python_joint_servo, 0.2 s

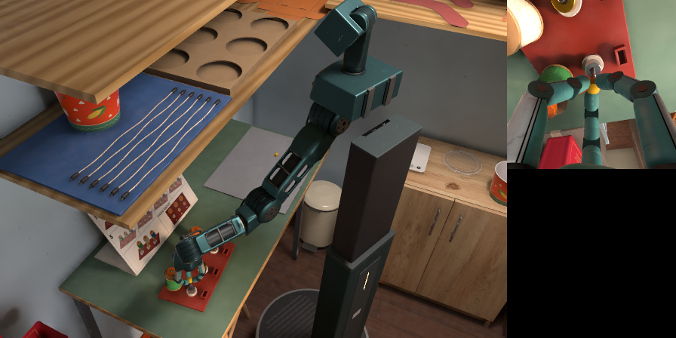R joints -86 42 51 -39 -102 -79, 185 491 968, 0 0 -100, -94 35 0, 10, tips 0 -11 151, 12 7 152, -12 7 152. Torso joints 818. Base. Camera -610 916 2223, 56 -50 -66, -66 -75 1
arm.servo_j([-1.498, 0.729, 0.889, -0.689, -1.788, -1.383])
arm.gripper.move(0.010)
arm.move_thumb(0.000, -0.011, 0.151)
arm.move_index(0.012, 0.007, 0.152)
arm.move_middle(-0.012, 0.007, 0.152)
torso.move(0.818)
base.move(0.000, 0.000, 0.000)

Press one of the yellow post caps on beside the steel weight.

arm.servo_j([-1.498, 0.734, 0.848, -0.684, -1.760, -1.360])
arm.gripper.move(0.000)
arm.move_thumb(0.000, 0.002, 0.144)
arm.move_index(-0.006, -0.003, 0.141)
arm.move_middle(0.007, -0.002, 0.141)
